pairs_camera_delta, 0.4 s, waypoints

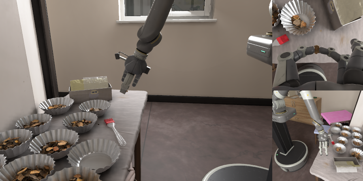R -56 -2 986, -40 82 40, 16 -37 92, 13, tips 0 -21 158, 30 110 168, 0 14 160, -30 110 168. Camera 401, -1 -95 -32

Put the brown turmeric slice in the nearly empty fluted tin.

position x=-19 y=+30 z=-97 rotation rx=+0.7 ry=-9.9 rz=+0.0 grip=-13 thumb thumb_x=+0 thumb_y=+2 thumb_z=-1 index index_x=+0 index_y=-1 index_z=+1 middle middle_x=+0 middle_y=-3 middle_z=-2 ring ring_x=+0 ring_y=-1 ring_z=+1
